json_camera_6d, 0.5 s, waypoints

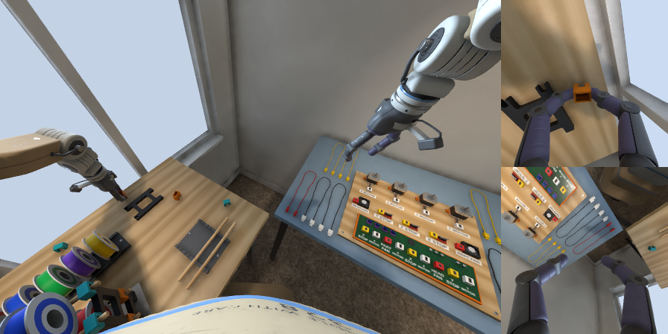R 283 -33 425, 1 53 85, -97 22 -13, 52, tips 0 -34 146, 0 34 147. L -534 108 686, -11 56 82, -63 -68 38, 19, tips 0 15 145, 0 -21 146. Base. Camera 1400, 0 -67 -74
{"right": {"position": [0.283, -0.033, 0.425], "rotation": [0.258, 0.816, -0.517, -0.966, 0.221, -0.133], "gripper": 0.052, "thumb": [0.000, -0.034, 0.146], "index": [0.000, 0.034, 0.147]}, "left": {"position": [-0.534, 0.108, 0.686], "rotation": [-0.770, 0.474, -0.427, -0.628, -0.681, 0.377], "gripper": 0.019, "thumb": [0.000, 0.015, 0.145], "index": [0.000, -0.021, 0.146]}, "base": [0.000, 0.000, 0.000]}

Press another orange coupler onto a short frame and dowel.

{"right": {"position": [0.283, -0.033, 0.425], "rotation": [0.258, 0.817, -0.516, -0.966, 0.221, -0.132], "gripper": 0.052, "thumb": [0.000, -0.034, 0.146], "index": [0.000, 0.034, 0.147]}, "left": {"position": [-0.540, 0.081, 0.595], "rotation": [-0.775, 0.465, -0.427, -0.618, -0.697, 0.364], "gripper": 0.005, "thumb": [0.000, -0.017, 0.125], "index": [0.000, 0.028, 0.113]}, "base": [0.000, 0.000, 0.000]}
